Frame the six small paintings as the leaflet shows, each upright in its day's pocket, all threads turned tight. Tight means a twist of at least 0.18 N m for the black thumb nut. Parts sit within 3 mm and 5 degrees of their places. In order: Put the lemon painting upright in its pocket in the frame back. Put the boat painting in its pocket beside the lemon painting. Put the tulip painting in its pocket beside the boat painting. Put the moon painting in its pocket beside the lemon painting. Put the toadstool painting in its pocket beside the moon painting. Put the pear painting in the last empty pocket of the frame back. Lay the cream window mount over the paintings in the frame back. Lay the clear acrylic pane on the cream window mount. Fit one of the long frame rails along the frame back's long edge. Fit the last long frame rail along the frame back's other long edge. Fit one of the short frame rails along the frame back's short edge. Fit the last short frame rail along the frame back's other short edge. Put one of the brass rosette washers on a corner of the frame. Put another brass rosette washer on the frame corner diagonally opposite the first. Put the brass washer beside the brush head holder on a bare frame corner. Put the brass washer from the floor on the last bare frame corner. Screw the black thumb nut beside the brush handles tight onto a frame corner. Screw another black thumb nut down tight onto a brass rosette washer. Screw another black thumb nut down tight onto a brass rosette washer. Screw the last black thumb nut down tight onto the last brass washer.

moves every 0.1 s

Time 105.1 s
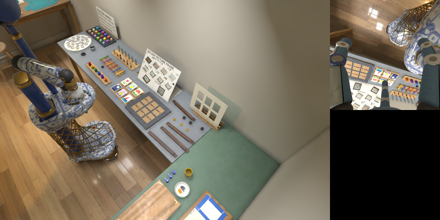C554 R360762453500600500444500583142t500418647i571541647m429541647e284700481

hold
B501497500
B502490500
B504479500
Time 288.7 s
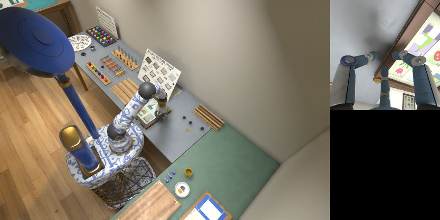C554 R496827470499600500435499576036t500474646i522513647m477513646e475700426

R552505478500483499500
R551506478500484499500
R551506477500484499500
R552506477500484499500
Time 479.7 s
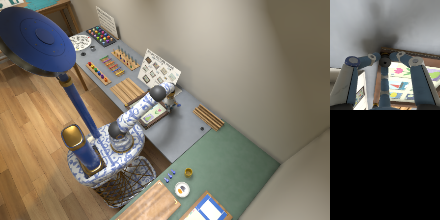C554 R509830493500600500406500465024t500480646i517510646m481510647e489716434

hold
R500499500501503500500t500502499i498498499m506498498
R500499500500515500500
R500499500500530500500
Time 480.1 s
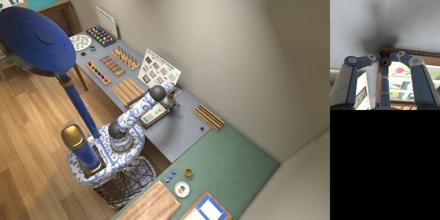C554 R509830493500600500405500469024t500480645i517510645m482510646e488715435

R500500500500545500500t500503499i496498498
R500500499500556500500i495499498m505495497
R500500499499561500500t500503499i494499498m505494497
R500500500499562501500t500504498i493499497m506493496
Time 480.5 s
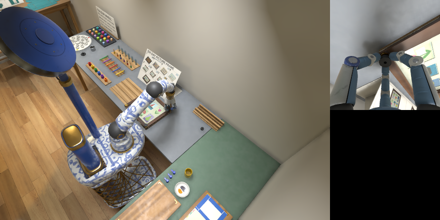C554 R509830493500600500411500546023t500481645i518509645m483511646e483712439

R501499500499562501500
R501500500499561500500
R501500500499561499500
R500499500500562500500m506493497
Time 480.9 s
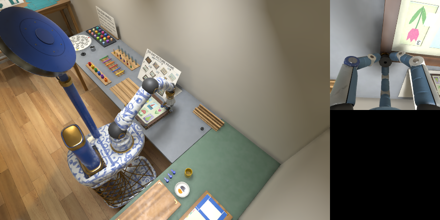C554 R509830493500600500480500598023t500481645i518509645m483511646e477711445

R501499500500562500500t500504499m505493497
R501500500499562500500
R501500500499562500500i492499498
R501500499499561500500
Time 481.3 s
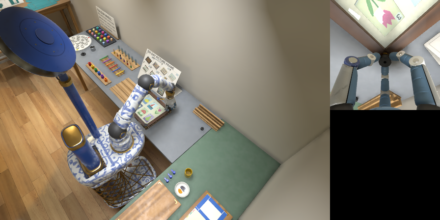C554 R509830493500600500564500577023t500480646i518509645m483510646e471710451

R501500499500561500500
R501500499500562500500
R501500499499562500500
R500500499499562500500
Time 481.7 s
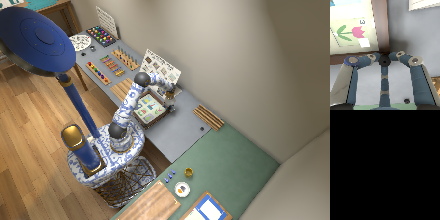C554 R509830493500600500600500498023t500480646i517508645m483509646e465711456

R500500499499561500500
R500500499499561500500t500506497i495500498
R500500499499562500500
R500500499499562499500
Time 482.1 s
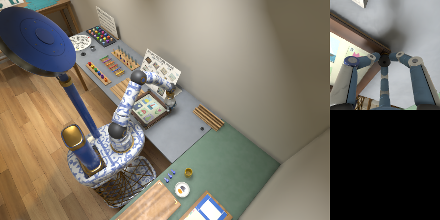C554 R509830493500600500562501421023t500480646i516509645m482509646e459712462

R500500500499562499500
R500500500499562500500e482510516
R501500500500561500500i496498498
R501500500500559500500
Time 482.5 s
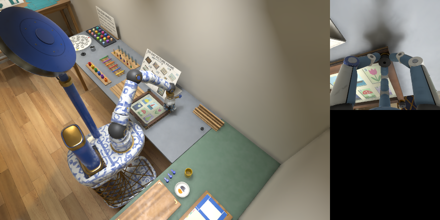C554 R509830493500600500477500403023t500480645i516510645m482509646e452716468

R500500500500552500500
R500500500499540500500t500504499i497498499m505495498
R501499500499522500500t500501499i499499499m502498499
R501500500500504500500t500499500i500501500m499500500
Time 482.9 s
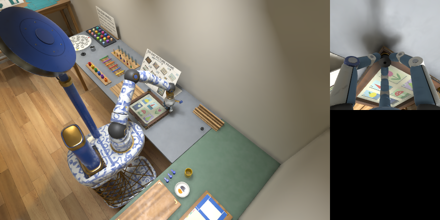C554 R509830493500600500427500431024t500480645i516510645m481510646e448719471

R500500500500486500500t500498500i501501500m499500500
R500500500500471500500
R500500500500455500500
R500500500501444500500
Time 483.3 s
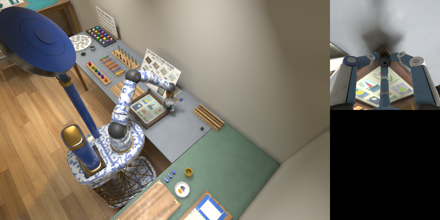C554 R509830493500600500458500409027t500479645i517511645m480510646e450717469

R500499499501440500500
R500499499501439500500t500501500
R500500500500438500500t500501500
R500500500500438500500
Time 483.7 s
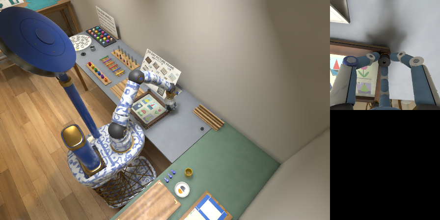C554 R509830493500600500533500406027t500478645i517511645m480510646e457713464

R500500499500439500500
R500499499501439500500
R500499500501438500500
R500499500500438500500
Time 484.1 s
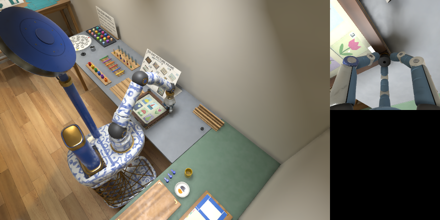C554 R509830493501600500597499478027t500478646i517511645m480510646e463711458

R500500499500439501500t500502499
R500500499500439501500
R501499500501439500500
R500499500501438500500
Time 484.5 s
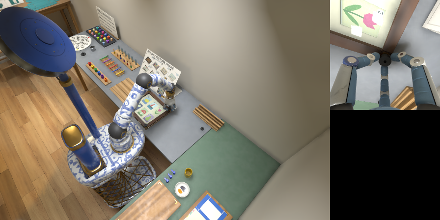C554 R509830493500600500579500562027t500479645i518512646m480510646e469710452

R500500500501438500500i500498499
R500500500500438500500
R500500500500439500500t500501499
R500499500500439500500i499498499
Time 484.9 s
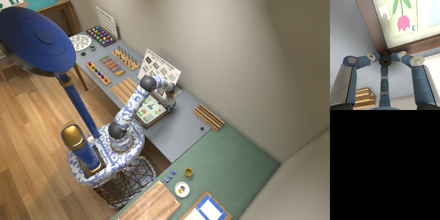C554 R509830493501600500512500599027t500479645i518511645m480510646e475710447

R500500499501439500500
R500500499501439500500
R500500500500438500500i498498500e513505488
R501499500500438500500t500500501
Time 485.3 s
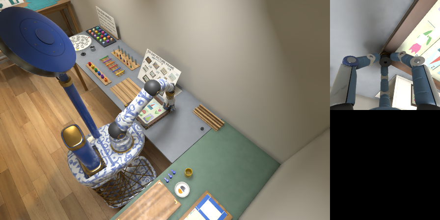C554 R509830493500600500431500572026t500480644i518511645m480510646e482712441

R500499500500439500500t500499501i498498500
R500499500501440500500t500495502i502500501m503500500
R500500500501448500500i503501501m505499500
R501500500500460500500
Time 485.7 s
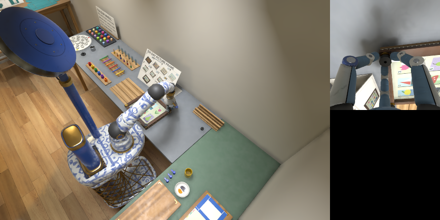C554 R509830493500600500401500485029t500476646i519511646m481510647e487715435

R500500499500477500500t500502500i498499500m503499499
Rt500506498i493496497m507497496
R500500499t500508498i490494496m510496495
Rt500506498
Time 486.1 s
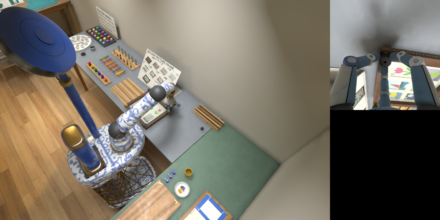C554 R509830493500600500406500465024t500480645i517510645m482509646e489716434

R500500500500503500500t500504499i492495497m510496496
R500500500500515500500t500502499i493497497m509497496
R500500500500530500500i494497498m508497497
R501501499499546500500i494498498m507497497
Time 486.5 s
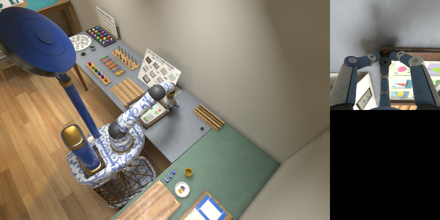C554 R509830493500600500401500486023t500481645i518509646m482509646e487715435

R500501500499556500500
R500500500499560500500i492498497m508496496
R500500500500561500500t500503499i491497496m508495496
R501501500500562500500t500504499i490497496m509494496
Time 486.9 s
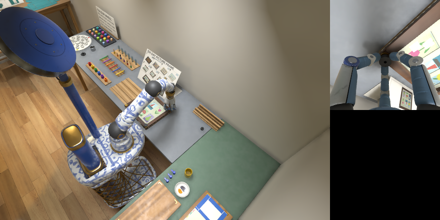C554 R509830493500600500417500555023t500481645i518509646m483509646e481712441

R501500500499562500500m508495496
R501500500499562500500
R500501499499562500500
R500501499500561500500m507495497
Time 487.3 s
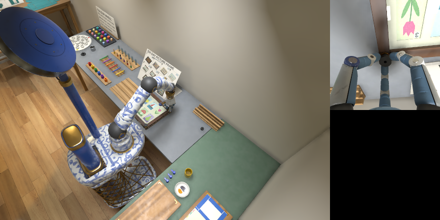C554 R509830493500600500503500600023t500481645i518509646m483509646e475711447

R501501500500561500500
R501500500499562500500
R501501500499562500500
R500501500499562500500
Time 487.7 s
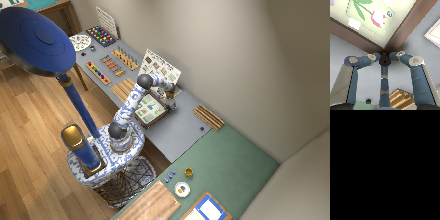C554 R509830493500600500572500569023t500480645i518509646m483508646e469710452

R500501499500562500500
R501501500500561500500
R501501500499561500500
R501501500499562500500
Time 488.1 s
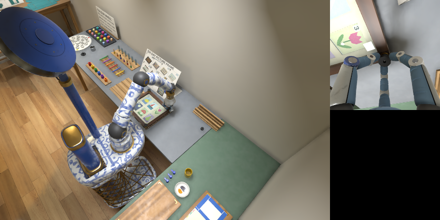C554 R509830493500600500597500476023t500479646i517509645m483507646e463711458

R500501500499562500500
R500501499499561500500
R500501500499561500500
R500501500499561499500
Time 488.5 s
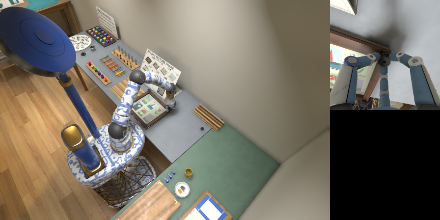C554 R509830493499600500543500410023t500480646i516509645m482507646e457713464

R501501500499562499500
R501501500500562500500
R501501500500560500500i493497497m509497496e484511515
R500500499499552500500
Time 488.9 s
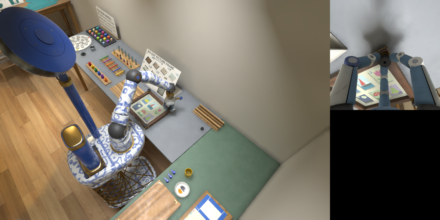C554 R509830493500600501457501410023t500480645i516510645m481508646e450717469

R500501500499540500500i495497498m507497497
R501501500500522500500t500501499i498499499m502499499
R501500499500504500500t500499500i500500499m499499500
R500501499500486500500t500498500i501500500m499500500
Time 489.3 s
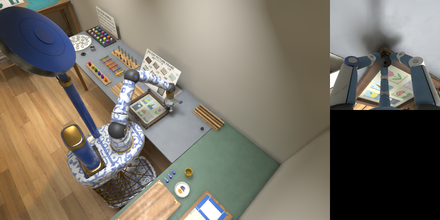C554 R509830493500600501428500431025t500480645i517511646m480509646e448719472

R500501500500471500500t500497500i501501500m499500500
R500500500500455500500
R500500500500444500500t500499500
R500499499500439500500i501500500
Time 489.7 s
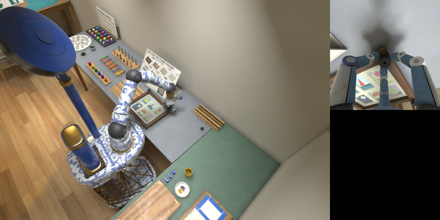C554 R509830493500600500468500405028t500478645i517511645m479509647e452716468

R500500499500438500500i501500500m499501499
R499499500501438500500t500500501i502500501m499502500
R500500500501439500500i501500500
R500499500501439500500
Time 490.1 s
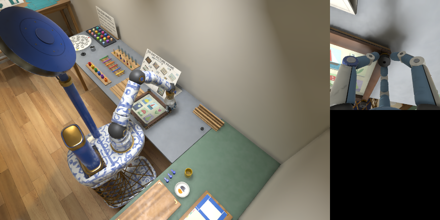C554 R509830493500600500562500422030t500477646i519511646m478510646e458713463

R500500500500438500500t500499500i501500500
R500499500500438500500
R500500500500439501500
R500500500500439501500m500501500
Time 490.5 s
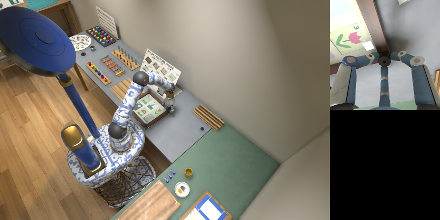C554 R509830493500600500600500500031t500477646i519511646m478511646e464711457

R500500500501439500500t500499500i501501500
R500499500501438500500i502501501
R500499500501438500500
R500500500500439500500
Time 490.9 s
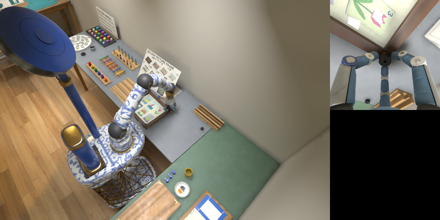C554 R509830493500600500563499578032t500476646i521512646m478512647e471710451

R500500499500439500500
R500500499500439500500
R500499500500438500500
R500499500501439500500
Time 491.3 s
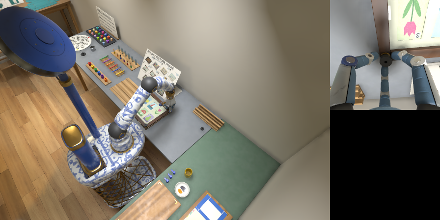C554 R509830493501600500490500600033t500476646i521512647m478512647e477711445

R500500500501439501500
R500500499500438500500
R500500500500438500500
R500499500501439500500
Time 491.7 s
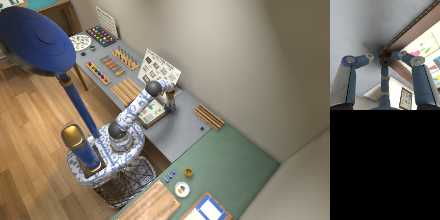C554 R509830493500600500411500545033t500476646i521512647m478512647e483713439

R500500500501441500500t500502501i497498500m503499500
R500500500501448500500t500507501i492496500m507496500
R500500500500459500500t500504500i497498499m503499499
R500500500500477500500t500504498i494496497m506497497
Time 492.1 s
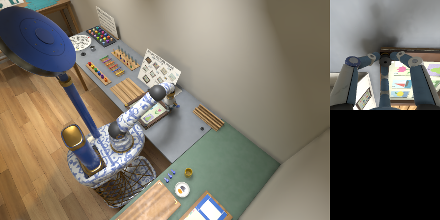C554 R509830493500600500404500472025t500480647i518511647m481510647e489716434

Rt500505497i491494495m509496496
Rt500503498i494496497m507497497
Rt500501499i495497498m506498498
R500499499500502500500t500502499i494497497m507498497
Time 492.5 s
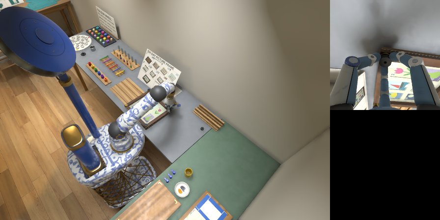C554 R509831493500600500406500466023t500481645i517510646m482509646e489716434

R500499499500515500500
R500500500500530500500m507498498
R500500500500546500500i494498498
R500500500499556500500m507497497
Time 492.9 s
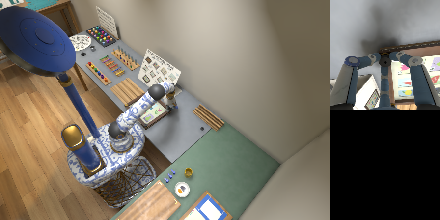C554 R509831493500600500400500494023t500481645i517509646m482510646e486714436

R500500500499560500500t500503499i492498497m507496497
R500500500499561500500t500504499i490497496m508495496
R500500500500562500500
R500500500500562500500m508495496
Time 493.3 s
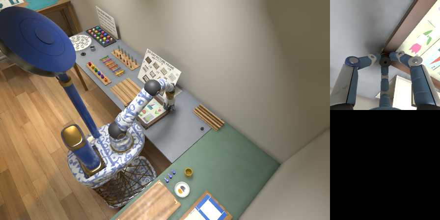C554 R509831493500600500431500572022t500482645i518509646m483509646e480712442

R501500500499562500500
R501500500499562500500
R501500500499562500500
R501500500500561500500t500504498i489498496m507495497
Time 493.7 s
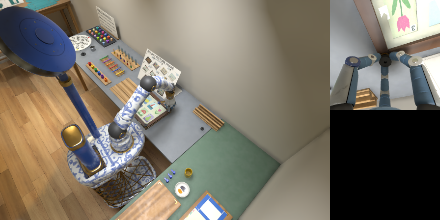C554 R509831493500600500514500599022t500481646i518509646m483509645e474710448

R501500500500561500500e483500516
R501500500500562500500
R501500500499562500500
R501500499499561500500
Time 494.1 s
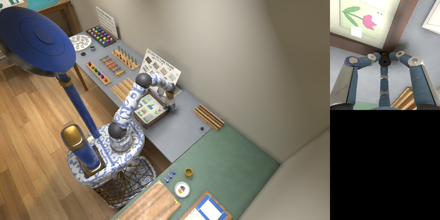C554 R509830493500600500591500541022t500480646i517508646m482508646e467710454

R501500499499561500500
R501500499499562500500
R501500499499562500500
R501501499500561499500
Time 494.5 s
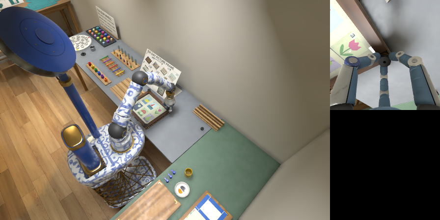C554 R509830493500600500589500455022t500480646i517508646m482507646e461712460

R500500499500561499500
R500500499499562500500
R500501499499562501500
R500500499499562500500
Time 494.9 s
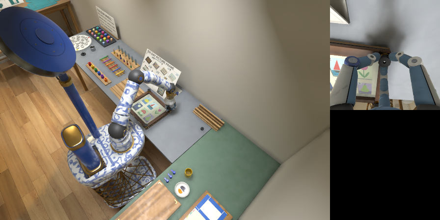C554 R509830493500600500521500402022t500480646i516509646m481507646e455715466

R500500499499561500500i492499497m509498497
R500500500499560500500
R501500500500552499500
R500500500500540499500t500504499i494499498m507498497
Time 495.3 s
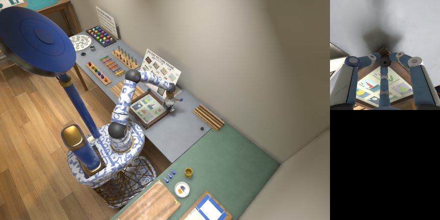C554 R509830493500600500442500419022t500481645i516510646m481508646e449718471

R500500499500522500500t500501500i498499499m502499499
R500500499500504500500t500499500i500499500m499499500
R500500500500486500500t500498500i501500500m499500500
R500500500500471500500t500497500i502501500m499500500
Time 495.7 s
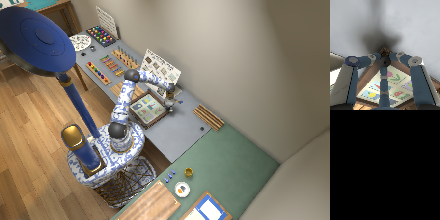C554 R509830493500600501430501429024t500480646i517510646m480508646e448719471

R501500500500456500500m499501500
R500500500500444500500
R500500499500439500500
R500500499500439500500i502501500m499501500
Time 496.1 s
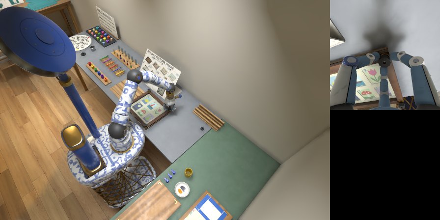C554 R509831493500600500500500400028t500478646i518511646m479509647e454715467

R500499500501438500500t500499500m500502500
R500499500501438500500
R500499500501439500500
R500500500500439500500t500499500i501501500m500501500
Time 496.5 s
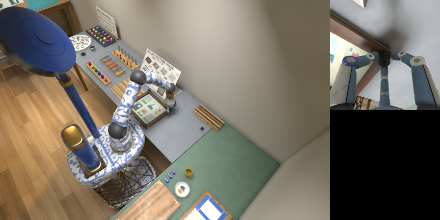C554 R509831493500600500578500438031t500477646i520511646m479511647e460712461

R500500500500438500500m500501500
R500500500500438501500m500501500
R500499500500439501500t500499501
R500499500501439500500
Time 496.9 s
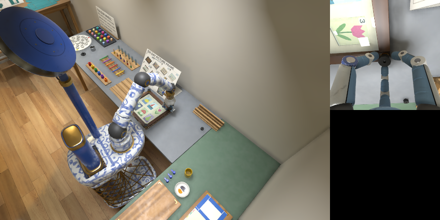C554 R509831493500600500598500522032t500476646i521512646m479512647e466711456

R500499500501439500500
R500500499501438500500
R500500499500439500500e513500489
R500500500500439500500
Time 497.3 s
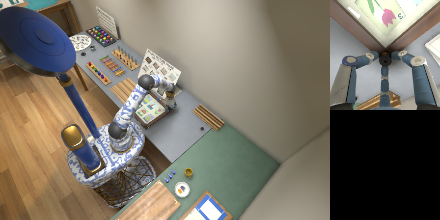C554 R509831493501600500544500590032t500475647i521512646m479512647e472710450

R500500501500439500500
R500500500501438500500
R500499499501438500500
R500499499500439500500
